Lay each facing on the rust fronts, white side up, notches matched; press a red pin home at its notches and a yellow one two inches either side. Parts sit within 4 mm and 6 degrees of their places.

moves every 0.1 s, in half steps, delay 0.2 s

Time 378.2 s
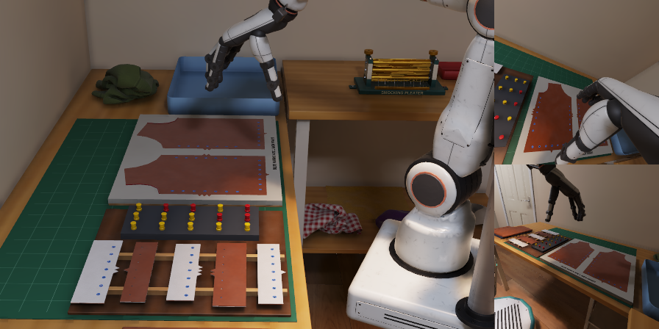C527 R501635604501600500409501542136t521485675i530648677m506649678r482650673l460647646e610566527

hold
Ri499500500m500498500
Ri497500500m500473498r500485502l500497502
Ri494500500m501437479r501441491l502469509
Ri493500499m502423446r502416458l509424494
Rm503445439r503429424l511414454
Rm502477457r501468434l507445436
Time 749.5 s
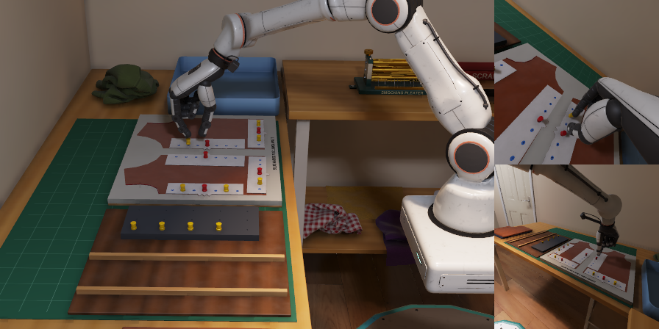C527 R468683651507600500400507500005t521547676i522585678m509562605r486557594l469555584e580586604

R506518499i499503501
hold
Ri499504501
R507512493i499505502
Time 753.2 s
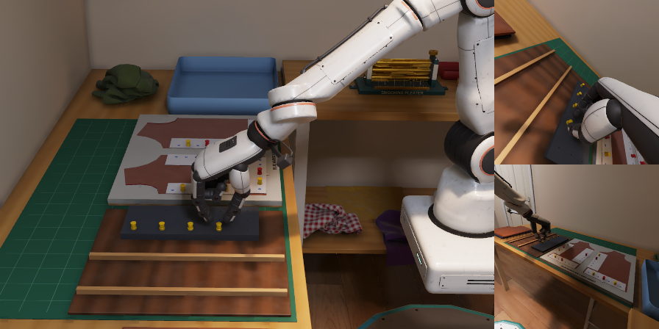C527 R489683547497599513400497500006t521547676i522586678m509562606r486557594l470555584e610567568

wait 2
R502504500
R504512500
R504516500
R502514502
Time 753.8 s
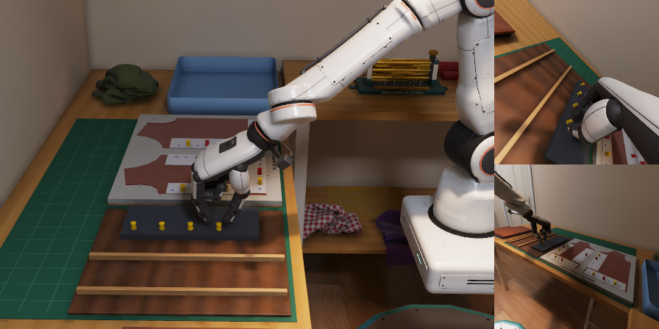C527 R489684547497599513400497500006t521547676i522586678m509562606r486557594l470555584e609567568

hold
hold
R502498500
hold
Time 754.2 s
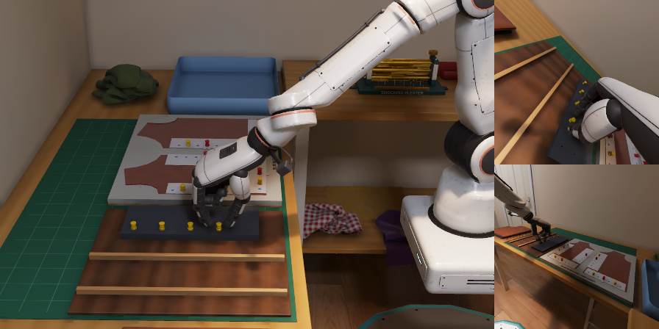C527 R489686547497599513400497500006t521547676i522586678m509562606r486557594l470555584e608568567

Rt500502500i500498500
Rt500504500i500496500
hold
Rt500504500i500496500
Rt500504500i500495500
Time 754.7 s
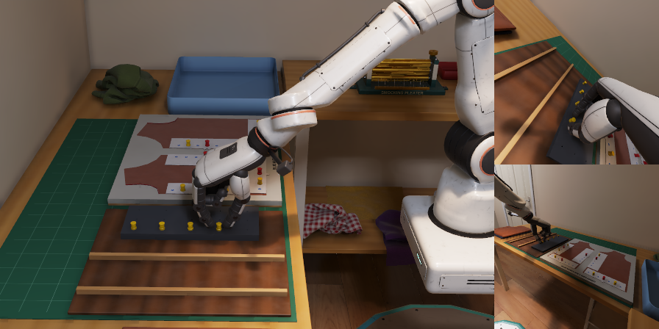C527 R489687547497599513400497500002t521550676i522583678m509562606r486557594l470555584e608568567

Rt501500500i500499500
Rt501507497i501493497m500500498r500501498l500500499
Rt502514495i503486494m500499495r500500496l501500496
R500496502t501519493i503482493r500500496
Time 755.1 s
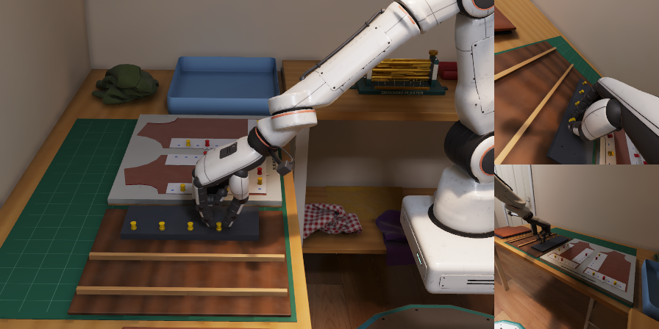C527 R489686547497599513400497500000t521551677i522581679m509562606r486557594l470555584e608568567

R500482502m500500495r500500496l501501496
R502466504m500500495r500500496l501501496
R502452518r500501496
R502446536m500500496r500501496l500501497
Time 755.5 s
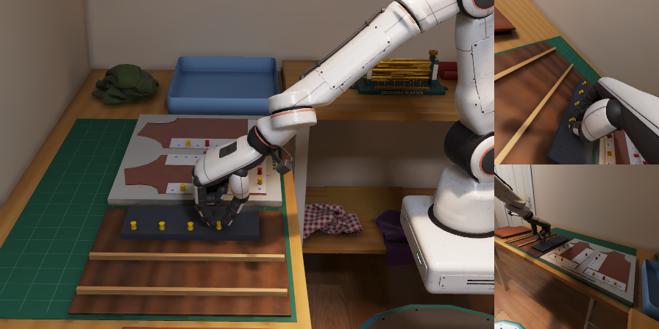C527 R489684547497599513400497500000t521553676i523580677m509562600r486557589l470556580e610567568

R500454566m500500496r500501496l500501497
R501468591
R501480605t502517495m500500496r499501496l500501497
R501488605
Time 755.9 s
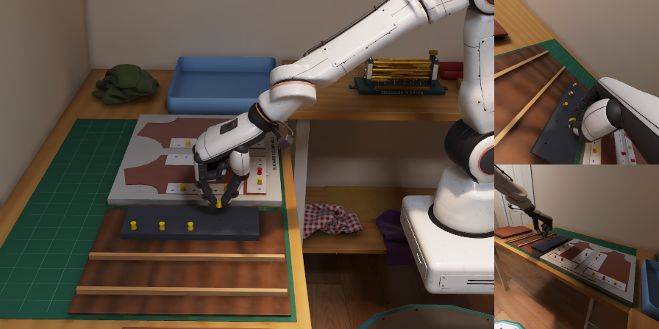C527 R489674558497599513400497500000t521553676i523580677m509562595r486558584l470557575e617566571

R501494607m500501496r499502498l500501498
R501496609
R501498609
R501500609t502517494m500501499r500502499l500501499
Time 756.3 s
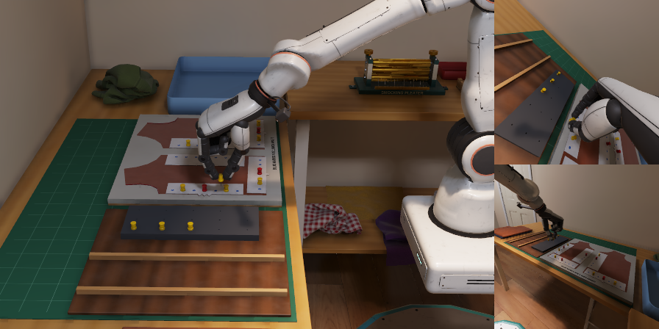C527 R489672580497599512400497500000t521553676i523580678m509563591r486559580l469559573e618566574

R501500607
R501500605
R501498607
R501500605
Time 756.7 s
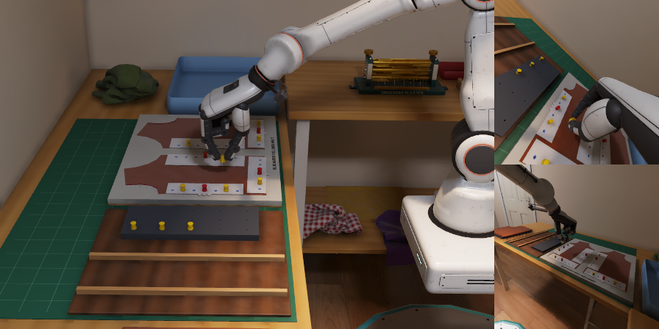C527 R489672604497599511400497500000t521553676i523580678m509564589r486561580l469560572e614566577

R501500607
R501502607
R501508605
R502514599
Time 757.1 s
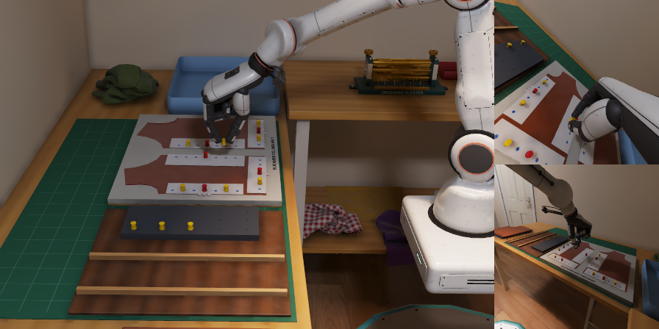C527 R489672627497599511400497500000t521553676i523580678m509564589r486561580l469560572e608568584

R502522585
R502528567
R502532534
R501530508
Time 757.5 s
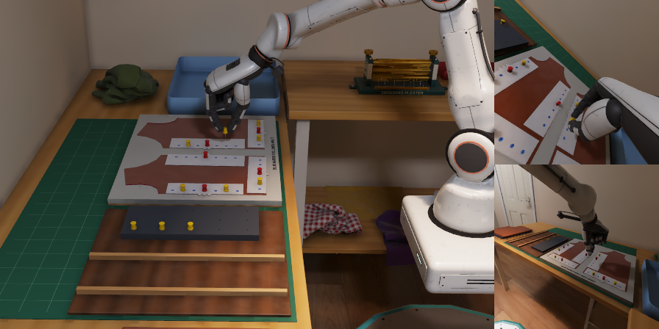C527 R489677647497599511400497500000t521553676i523580678m509564589r486561580l469560572e601572592

R502518498
hold
hold
hold
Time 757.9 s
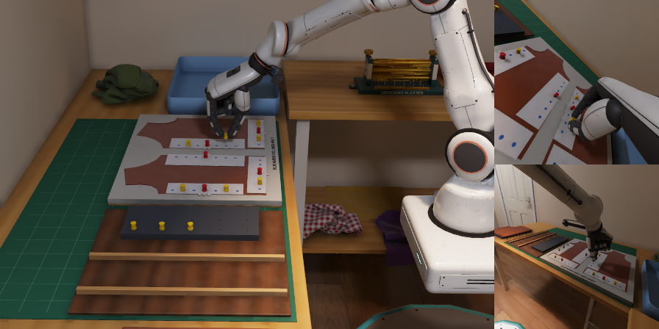C527 R489682650497599512400497500000t521553676i523580678m509564589r486561580l469560572e599573594

hold
hold
R500498496
hold
R502498496
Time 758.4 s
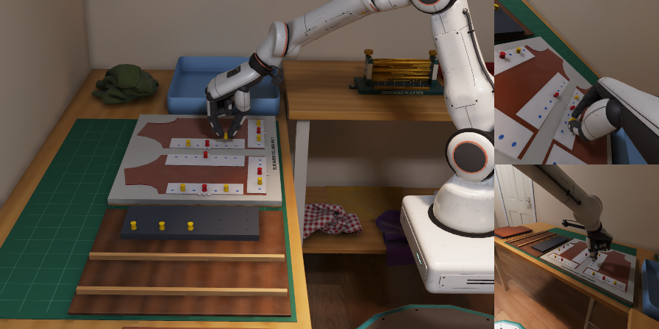C527 R489682650497599512400497500000t521553676i523580678m509564589r486561580l469560572e600572594

hold
hold
hold
R502502500
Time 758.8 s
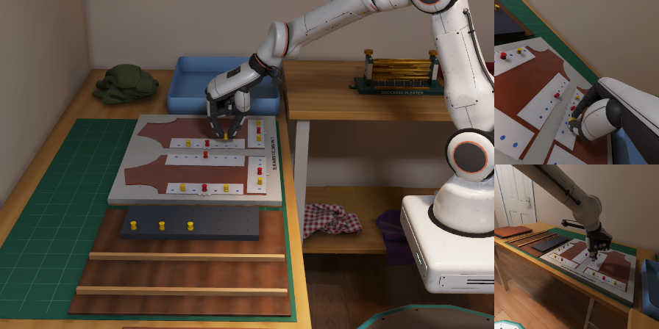C527 R489682650497599512400497500000t521553676i523580678m509564589r486561580l469560572e600572593

R502506500
R502506500
R502504500
hold
hold
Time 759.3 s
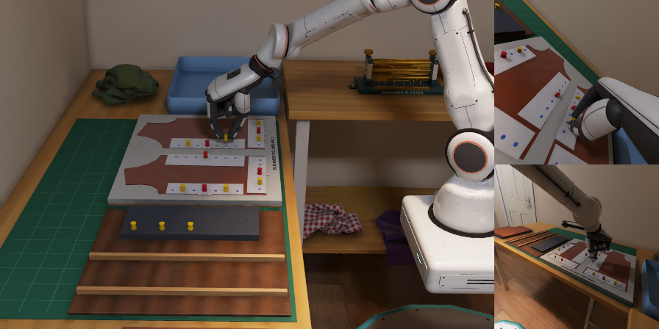C527 R490683650497599512400497500000t521553676i523580678m509564589r486561580l469560572e599573594

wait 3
R502500498
hold
R500502500
hold
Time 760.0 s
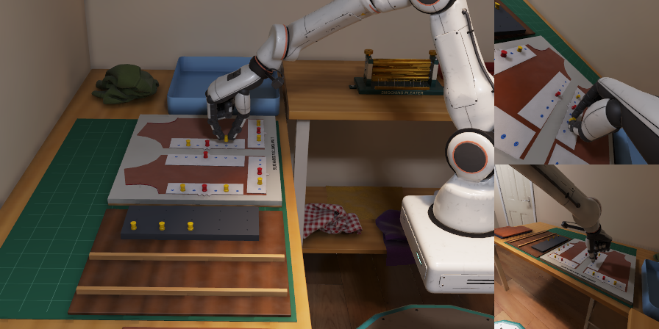C527 R490684650497599512400497500000t521553676i523580678m509564589r486561580l469560572e599573594

R502502500
hold
R502500498
Rt501512496
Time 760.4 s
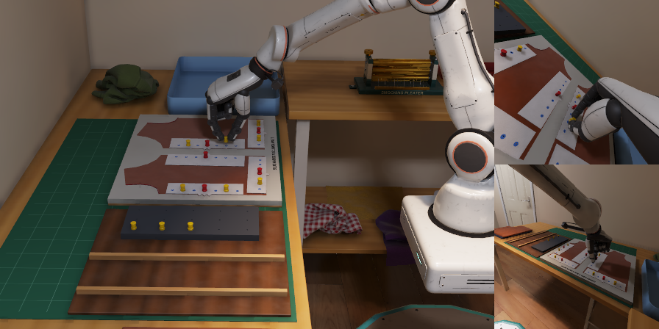C527 R490684650497599512400497500000t522558674i524574676m509564589r486561580l469560572e599573594

hold
Rt499498502i499503502m500498516r500496514l502496513
hold
Rt500499502i500501502l501497510
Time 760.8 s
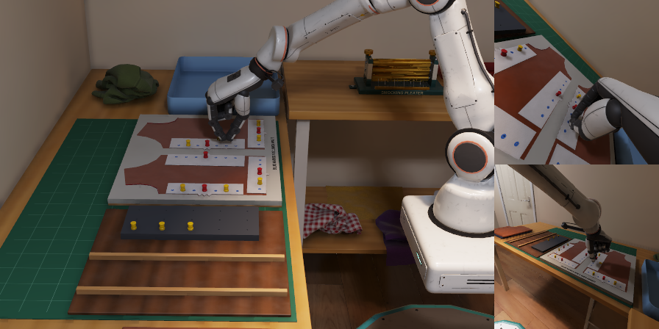C527 R490684650497599512400497500000t522558675i524575676m509563593r486560582l469558574e599573594

Rt500503501i500498501
Ri500496500
Rt501507498i501493498m500500499r500500499l500500499
R502494500t501509497i502491497m500500498r500500498l500501498
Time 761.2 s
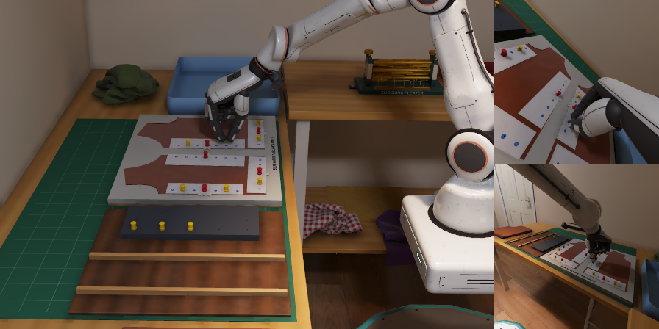C527 R490684650497599512400497500000t521557677i523576679m509562605r486557593l470555584e599573594

R502480500t501502498i501498498m500500499r500500499l500500499
R502464498t500492500i499508500m500500501r500500501l501500501
R500448498t500486500i498514500r500500502
R500444498i498511500
